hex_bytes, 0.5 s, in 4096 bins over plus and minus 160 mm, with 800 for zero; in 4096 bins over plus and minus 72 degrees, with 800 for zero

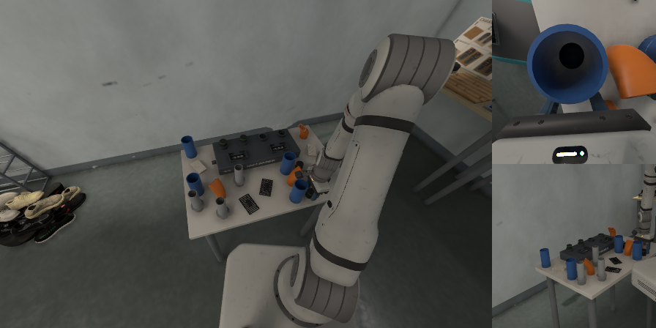R 282 720 410, 0 100 0, -19 0 98, 52. Base. Camera 753, 0 79 62, 100 0 0

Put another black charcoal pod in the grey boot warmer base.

8057FF8018037FB7FEC78800800800
